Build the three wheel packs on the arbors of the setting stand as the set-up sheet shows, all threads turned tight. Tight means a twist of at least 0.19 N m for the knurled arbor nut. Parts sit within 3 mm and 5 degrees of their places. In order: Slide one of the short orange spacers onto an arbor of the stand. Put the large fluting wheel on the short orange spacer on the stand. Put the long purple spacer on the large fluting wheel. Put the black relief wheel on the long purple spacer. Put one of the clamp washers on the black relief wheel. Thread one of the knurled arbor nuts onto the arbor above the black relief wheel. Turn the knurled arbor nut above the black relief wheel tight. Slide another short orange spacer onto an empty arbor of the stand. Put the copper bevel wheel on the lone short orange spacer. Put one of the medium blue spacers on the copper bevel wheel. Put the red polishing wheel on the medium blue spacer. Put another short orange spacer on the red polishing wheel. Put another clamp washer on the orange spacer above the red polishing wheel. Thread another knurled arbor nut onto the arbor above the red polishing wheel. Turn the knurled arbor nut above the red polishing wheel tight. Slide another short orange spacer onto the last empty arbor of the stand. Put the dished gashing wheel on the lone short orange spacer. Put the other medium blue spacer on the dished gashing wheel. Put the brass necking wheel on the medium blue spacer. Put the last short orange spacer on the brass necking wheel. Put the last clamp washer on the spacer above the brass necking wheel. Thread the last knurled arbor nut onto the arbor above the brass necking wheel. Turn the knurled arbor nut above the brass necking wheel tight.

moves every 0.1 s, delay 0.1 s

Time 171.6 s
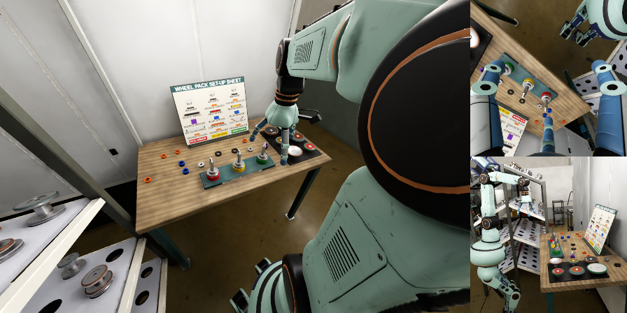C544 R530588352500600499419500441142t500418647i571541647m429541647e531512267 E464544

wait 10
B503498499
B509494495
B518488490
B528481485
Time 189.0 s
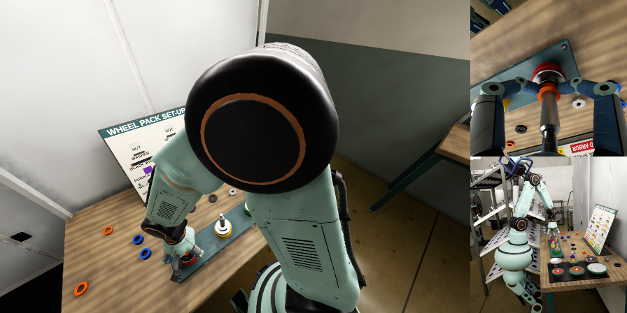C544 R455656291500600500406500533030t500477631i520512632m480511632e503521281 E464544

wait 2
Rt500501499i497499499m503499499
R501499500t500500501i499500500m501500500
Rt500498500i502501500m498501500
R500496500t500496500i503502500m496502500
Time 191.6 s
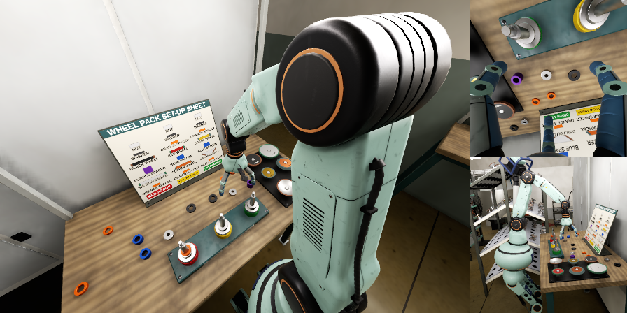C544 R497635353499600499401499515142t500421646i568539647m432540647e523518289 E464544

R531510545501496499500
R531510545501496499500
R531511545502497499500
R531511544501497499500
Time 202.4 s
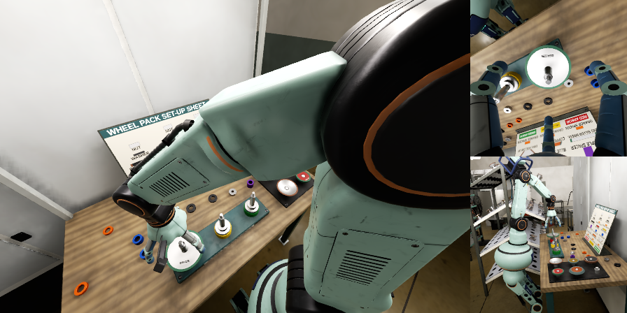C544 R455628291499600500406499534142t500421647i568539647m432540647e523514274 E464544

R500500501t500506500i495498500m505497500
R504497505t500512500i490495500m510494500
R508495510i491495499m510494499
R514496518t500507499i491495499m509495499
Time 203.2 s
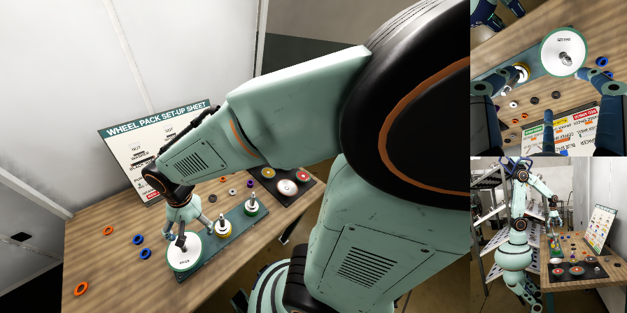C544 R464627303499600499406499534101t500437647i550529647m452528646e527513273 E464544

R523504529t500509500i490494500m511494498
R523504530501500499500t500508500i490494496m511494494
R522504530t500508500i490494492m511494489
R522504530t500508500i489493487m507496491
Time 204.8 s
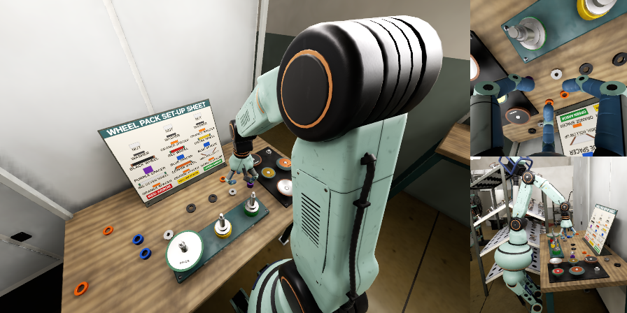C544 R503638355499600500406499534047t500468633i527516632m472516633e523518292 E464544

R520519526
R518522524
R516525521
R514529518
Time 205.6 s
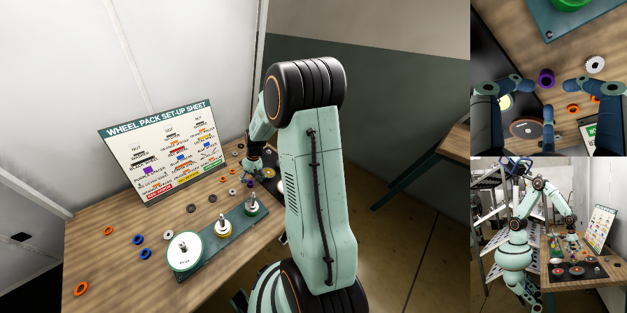C544 R516660372499600500406499534047t500469633i528516632m472516633e523531316 E464544

R500514501
R500508499
hold
R500500500
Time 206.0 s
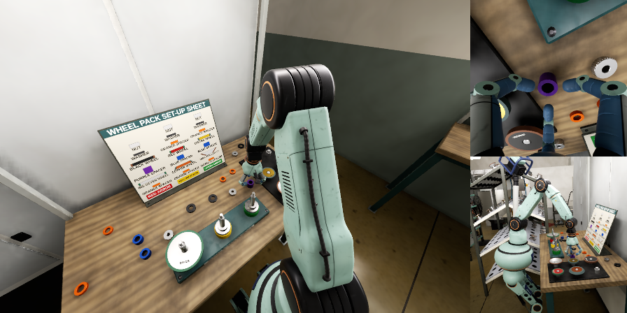C544 R516666373499600500406499534047t500469633i528516632m472516633e523534320 E464544

hold
R500501500t500504500i496497500m504498500
R500509500
R500517500m505497500
R500515501t500506500i496498501m505497500
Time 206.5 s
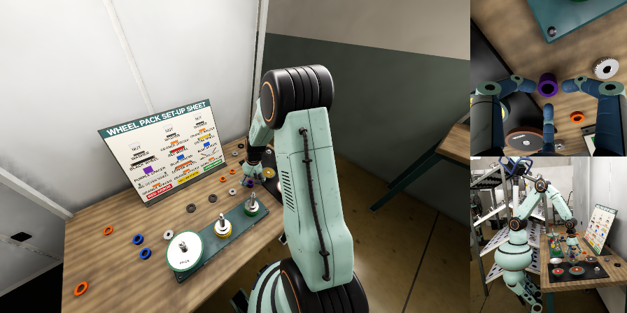C544 R516667373499600500406499534042t500471633i525514632m475514633e522535321 E464544

R500508501500500499500i496498501m505497500
R500504500i496498500m505497500
Rt500498500i499500500m502499500
Rt500500499i497498498m503499498
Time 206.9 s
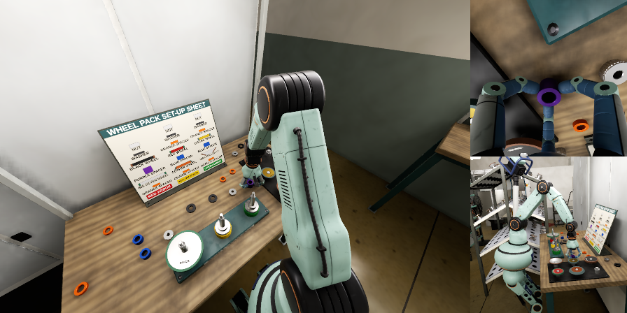C544 R516672373500600500406500534032t500476633i522512633m480511633e522538324 E464544

Rt500503497i494497496m505497496
Rt500503498i495497497
Rt500502499m504498498
R500497499
R499486498i495498498
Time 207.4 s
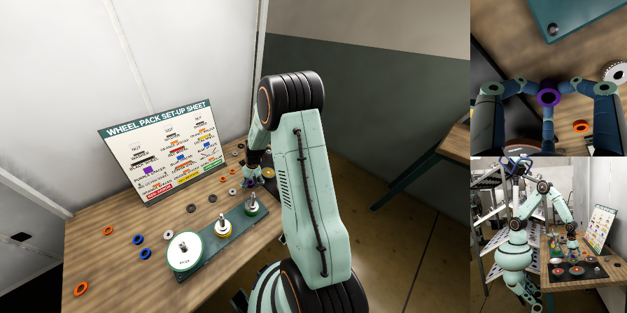C544 R516672373500600500406500534031t500476632i521511632m481510632e522538324 E464544

R496474496
R490464488m505498498
R484458479
R479461471t500503499
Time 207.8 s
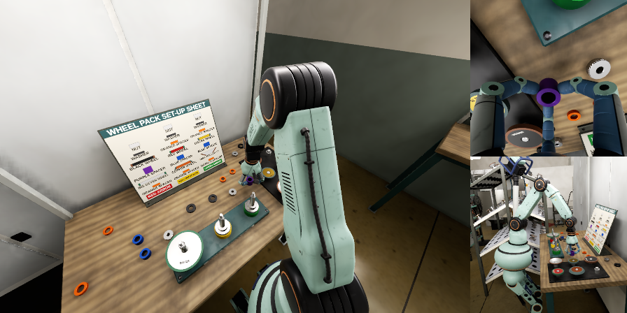C544 R514661370500600500406500534031t500476632i521512632m480511632e522531316 E464544

R474467466i494497497m506498497
R471472463499500501500
R470476461t500503498
R469479459
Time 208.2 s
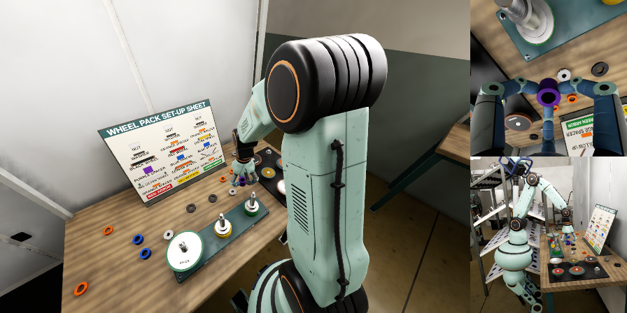C544 R503646356500600501406500534030t500476632i521512632m481511632e521521299 E464544

R468481458
R467484458t500503499
R467486457
R468486458
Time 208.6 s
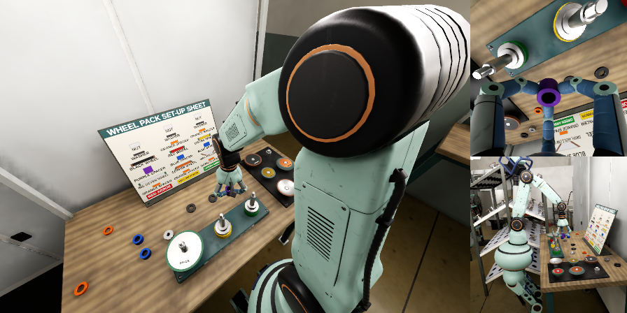C544 R489638338500600501406500534030t500476632i521512632m481511632e523516284 E464544

R467486457
R467487457
R467486457498500501500
R467486457
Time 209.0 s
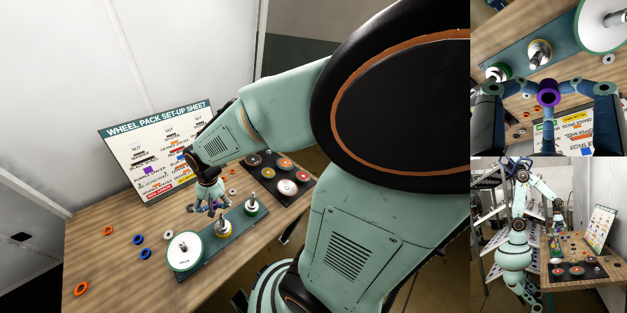C544 R475632319501600501406500534030t500476632i521512632m481511632e526514276 E464544

R467487456
R467490457
R469495460
R478504471
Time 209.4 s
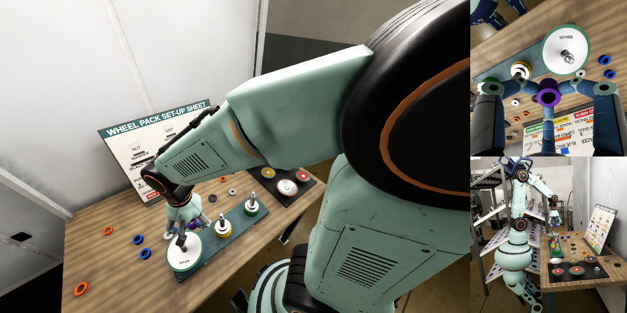C544 R461626300500600501406500534030t500476632i521512632m481511632e527513273 E464544

R486511482
R493509492
hold
hold
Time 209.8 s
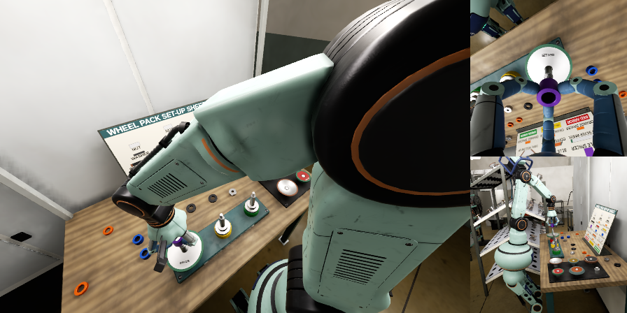C544 R455629292500600500406500534030t500476632i521512632m481511632e522514274 E464544

hold
R500509500
R501518499
R501520500
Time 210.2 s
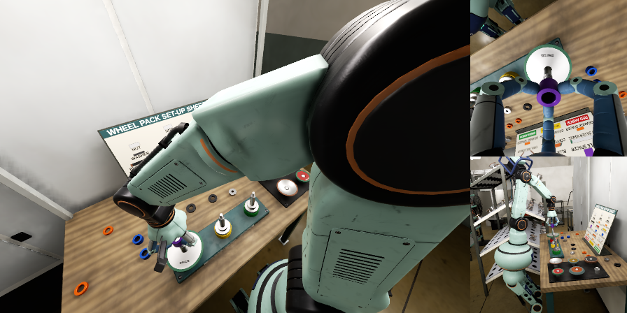C544 R455630292500600500406500534030t500476632i521512632m481511632e521515275 E464544

R501518500
R500515500
R500515500
R500520500
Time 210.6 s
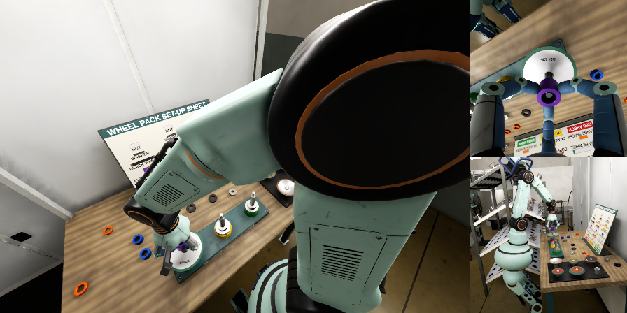C544 R455638292500600500406500534030t500476632i521512632m481511632e516516276 E464544

R501523500
R500519500
R500512500i493498497
hold
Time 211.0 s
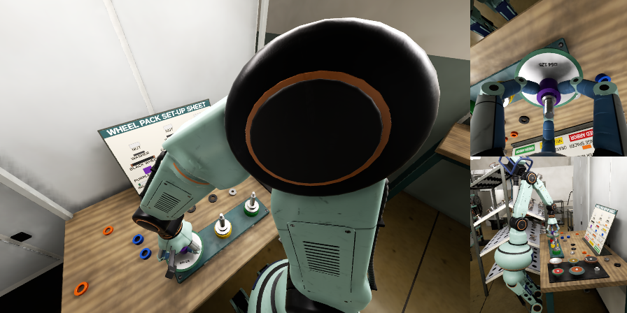C544 R455647292500600500406500534030t500476632i521512632m481511632e509518279 E464544

hold
hold
Rt500502499i495498498m504498498
R500499500t500501500i498499500m502499500
R500498500t500499500i501500500m499501500
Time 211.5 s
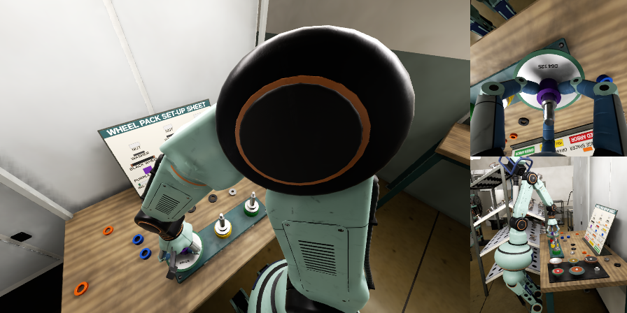C544 R455648292500600500406500534030t500476632i521512632m481511632e508518279 E464544

R500496500t500497500i503502500m498502500
R500486500t500495499i504503499m496502499
R500474500t500491505i515509511m484509511
R502463502t500482513i523513514m476514514
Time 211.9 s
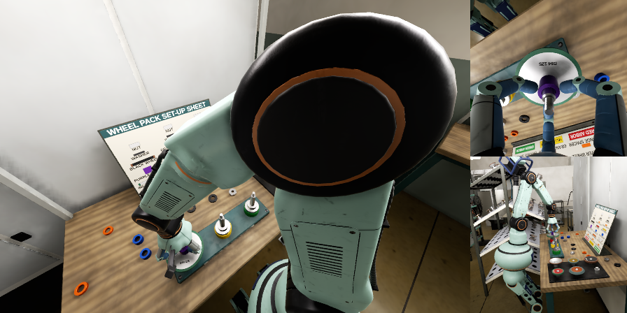C544 R455644292500600500406500534039t500472632i524514633m477513633e511518278 E464544

R504457507t500471513i528516511m471517511
R512466521t500471508i522512504m477513504
R520479536
R524493544
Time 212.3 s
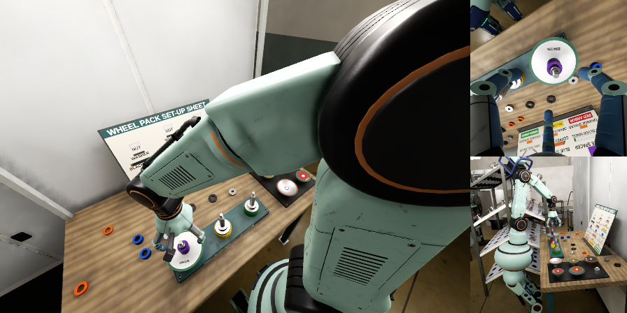C544 R459628298499600500406499534108t500440647i555531647m446531647e523514275 E464544

R525502546t500496500
R526508546
R526511545
R526512545
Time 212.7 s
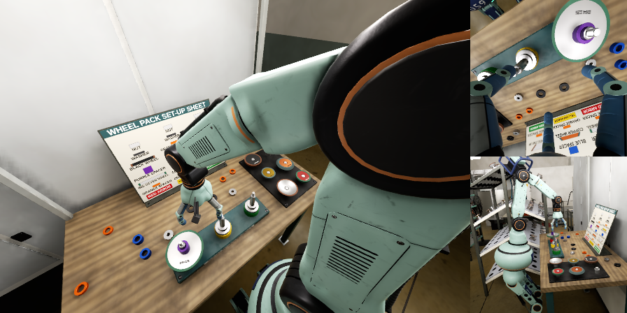C544 R470629317499600499406499534116t500434647i557533647m442533646e525514276 E464544

R526512546
R526512546
R526512545
R526512545
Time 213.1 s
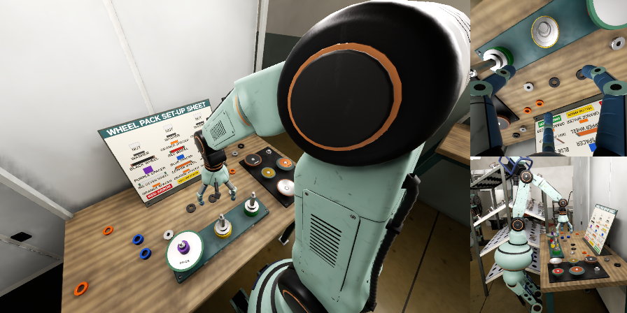C544 R481634337499600498406499534116t500434647i558533647m442533646e522516283 E464544

R526513546
R526513546
R526512545
R526512545
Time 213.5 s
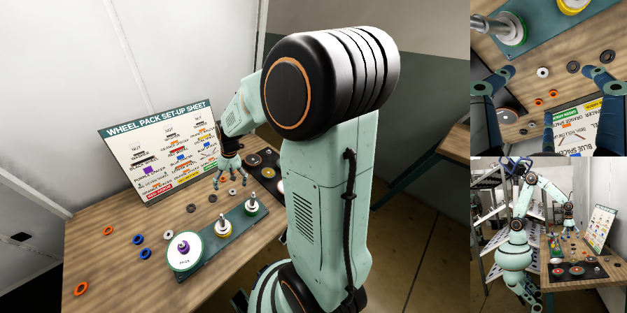C544 R492638357499600498406499534116t500434647i558533647m442533646e520520295 E464544

R526513545
R527513545
R526512545
R526513545
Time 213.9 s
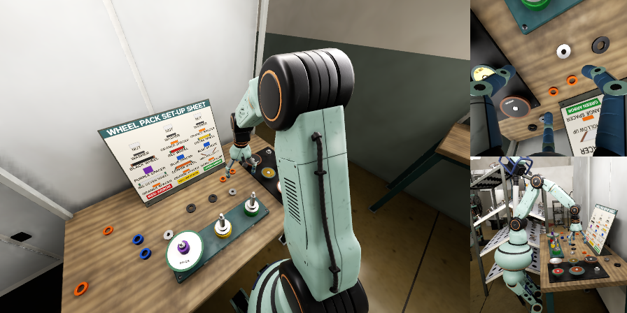C544 R503643376499600498406500534116t500434647i558533647m442533646e520527309 E464544

R527513545
R527513545
R526514545
R524517542
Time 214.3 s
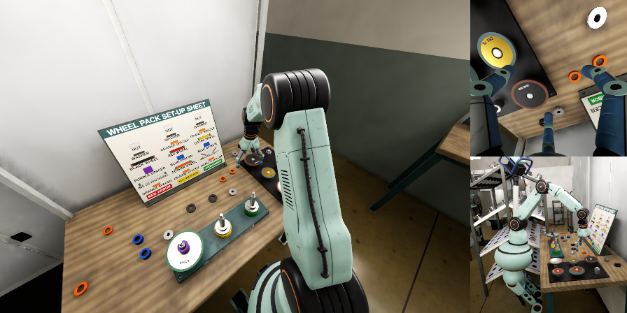C544 R514648396499600498406500534117t500434647i558533647m442533646e523537323 E464544

R521520537
R514521526
R508519514
R503512505
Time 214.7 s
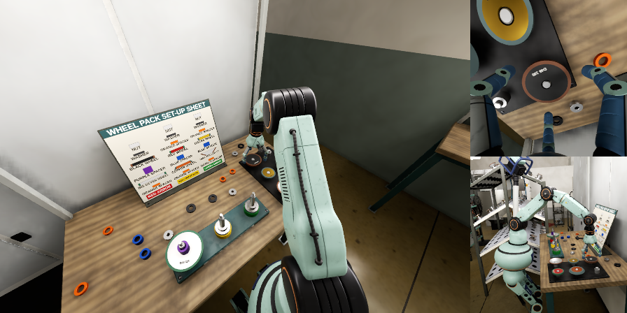C544 R522656410499600498406500534117t500434647i558533647m442533646e527549335 E464544

R501504501501500499500
R500501500
hold
R500501500t500507500i496498500m505498500
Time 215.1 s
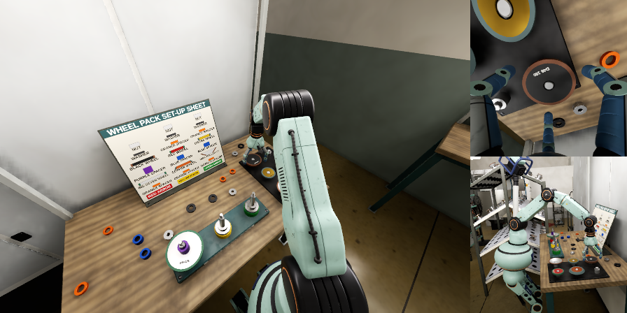C544 R522658411500600499406500534117t500434647i558533647m442533646e527551337 E464544

R499505501501500500500
R498510502i496498500m505497500
R499511501t500501499i496498500m505497500
R500510500i496498500m505497500
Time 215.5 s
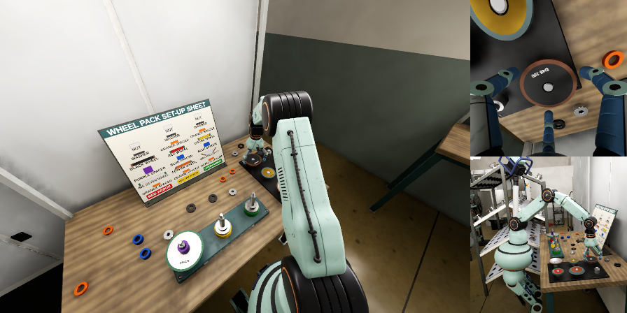C544 R522661411500600500406500534105t500440647i554531647m448530646e527552338 E464544

R500506500t500501500i496498500m505497500
Rt500503500i496497500m505497500
Rt500504500i496497500m501500500
Rt500504500i496498500m499500500
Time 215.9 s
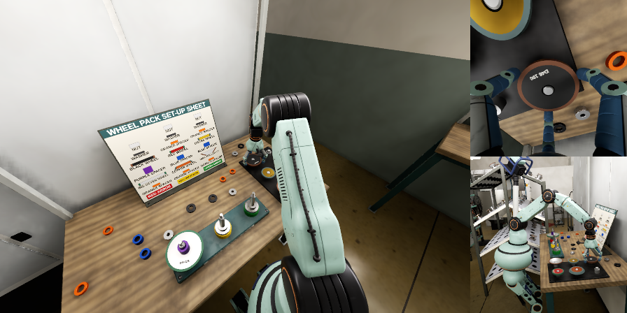C544 R522663411500600500406500534097t500442646i549528647m452528646e527553339 E464544

R500501500t500501500m504498500
Rt500506501i490494500m512493500
Rt500512500i483490499m519489499
Rt500514499i481489498m520489498
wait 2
R499488498
R497475495
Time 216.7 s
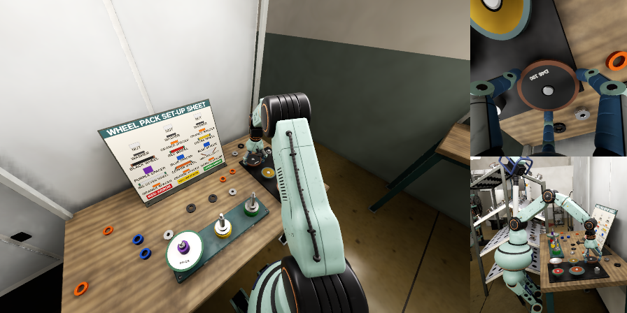C544 R522663411500600500406500534094t500444646i548527647m453527647e527553339 E464544

R490468482
R482469469
R477474461
R476481458
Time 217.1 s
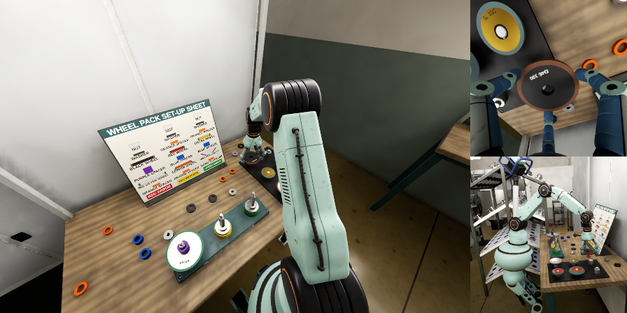C544 R516650401500600501406500534094t500444646i548527647m453527647e525543330 E464544

R475485456
R474487455
R474487455
R474487455
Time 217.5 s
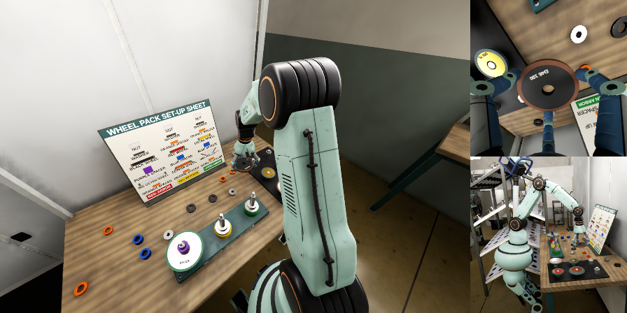C544 R505644382500600501406500534094t500444646i548527647m453527647e521531315 E464544

R473488455
R474488455
R474488454
R474487455
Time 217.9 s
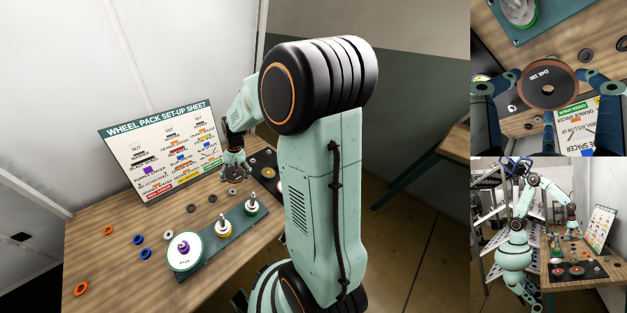C544 R494639362500600501406500534094t500444646i548527647m453527647e519522300 E464544

R474487456499501501500
R473488455
R473488454
R473487454
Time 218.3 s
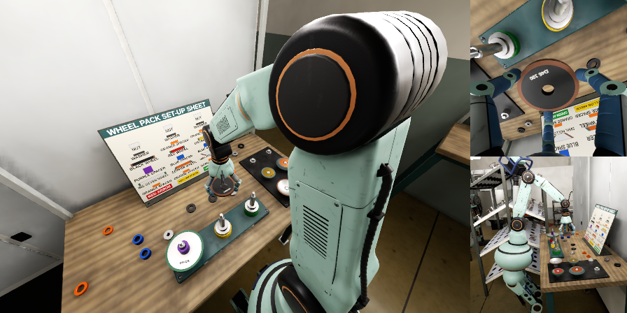C544 R483633342500600501406500535094t500444646i548527647m453527647e521517287 E464544

R474487455
R474488455
R473488455
R473488454
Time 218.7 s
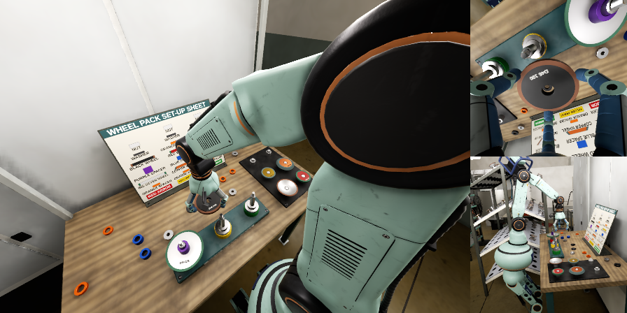C544 R471628322500600502406500535094t500444646i548527647m453527647e525514277 E464544

R473489454
R473491454
R474498455
R476506459
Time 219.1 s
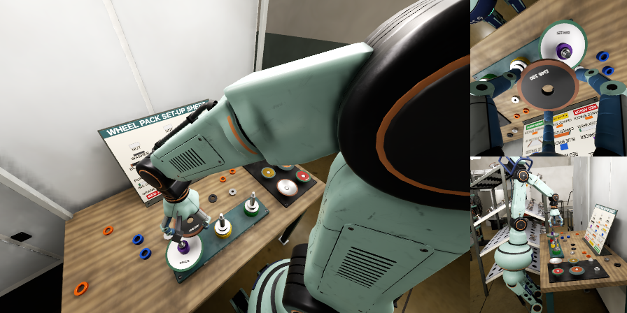C544 R460624302500600502406500535094t500444646i548527647m453527647e527513274 E464544

R483513472
R491516486
R497511495
R499504499
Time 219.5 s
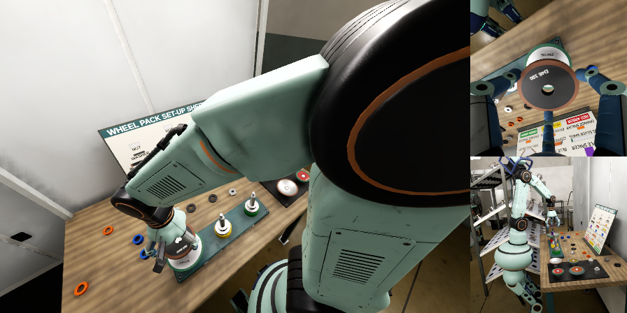C544 R454630292500600501406500535094t500444646i548527647m453527647e522514274 E464544

hold
hold
R500507501
R501515501
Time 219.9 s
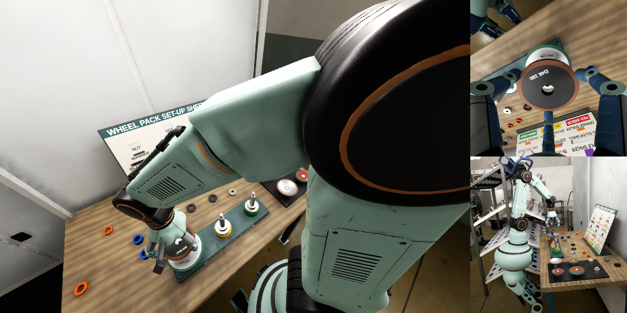C544 R454630292500600501406499535094t500444646i548527647m453527647e521515275 E464544

R501517500
R500514499
R500511500
R500509500
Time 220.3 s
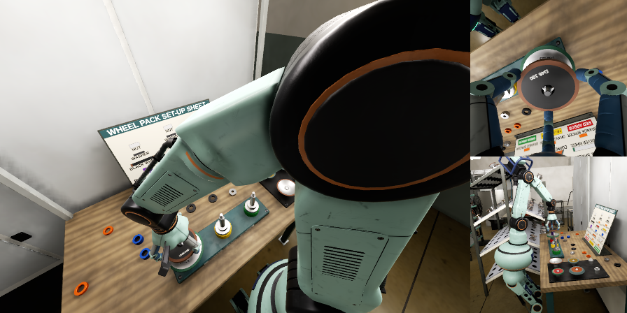C544 R454637292500600501406500535094t500444646i548527647m453527647e517516276 E464544

R500509500
R500509500
R500505500
hold
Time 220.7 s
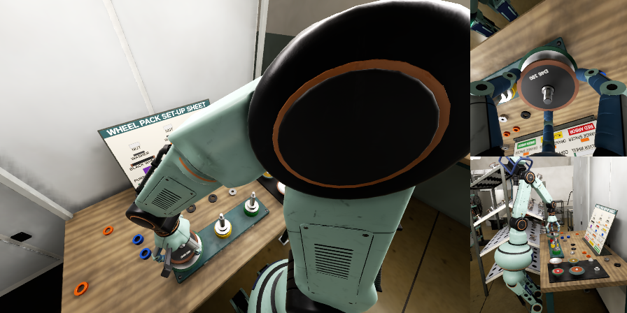C544 R454641292500600501406500535094t500443646i548527646m453526647e514517277 E464544

hold
Rt500510500i486493499m514492499
R500499500t500503500i495498500m505497500
R500498500t500499500i501500500m499501500
R500496500t500497500i503501500m497502500
R500490500499500500500t500495500i504502500m496502500
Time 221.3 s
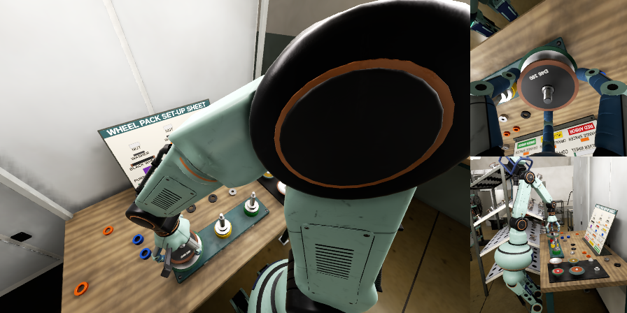C544 R455641292500600501406500535097t500442646i549528647m452527647e514517277 E464544

R500484500t500490500i509506500m490506500
R501479500t500493500i507505500m492505500
R500476500t500497500i504503500
R500480500
